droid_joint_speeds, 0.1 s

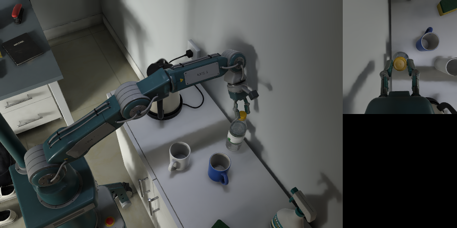R joints 4 57 36 -31 86 -93, 703 -154 225, 0 -51 -86, -100 -1 1, 31. Base. Camera 139 -647 1171, 29 52 -80, 87 -49 0

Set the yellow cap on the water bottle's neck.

[-0.01, -0.37, 0.70, -0.02, -0.28, 0.18, 1.00, 0.000, 0.000, 0.00]
